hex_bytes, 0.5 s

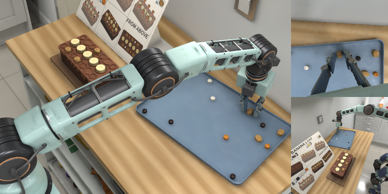R 339 1037 943, 10 98 14, 82 0 -57, 29. Base. Camera 1066, 0 72 69, 100 0 0

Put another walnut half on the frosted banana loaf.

7FF7FB80C800800800E1D800800800
